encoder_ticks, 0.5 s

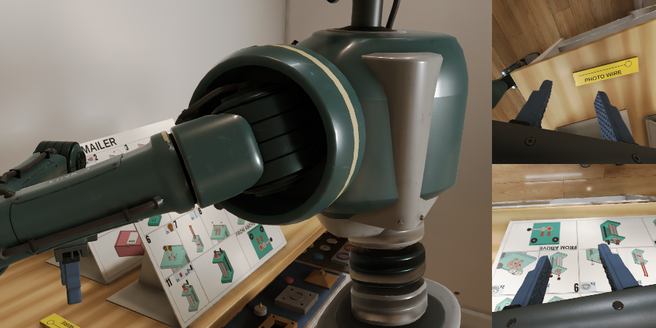R joints 51 62 -55 135 77 -101 56, 319 -232 199, 1 0 -100, -18 98 0, 60. L joints 66 43 -79 107 72 -90 -61, 425 171 132, -1 1 -100, 84 -55 -1, 54. Torso joints 467. Base. Camera -185 666 570, 48 -83 -30, -86 -51 2
2627,2753,1424,3590,2920,894,2687,60,2798,2540,1150,3269,2866,1023,1357,54,467,0,0,2048

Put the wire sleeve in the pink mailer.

2626,2754,1423,3589,2920,895,2687,60,2821,2407,1091,3043,2865,1094,713,54,467,0,0,2048
